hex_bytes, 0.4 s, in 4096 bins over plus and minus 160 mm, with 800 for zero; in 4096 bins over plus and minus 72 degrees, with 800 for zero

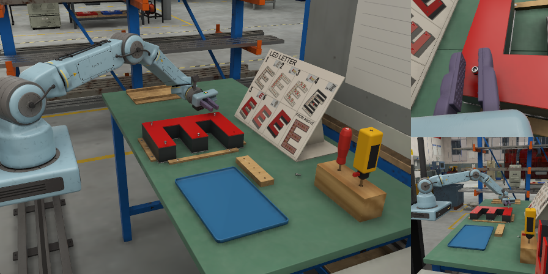R 26 536 1399, 61 20 -77, -79 5 -62, 16. Base. Camera 622, 0 42 91, 100 -1 0

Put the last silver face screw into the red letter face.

91C7EF7C6800800800C79800800800
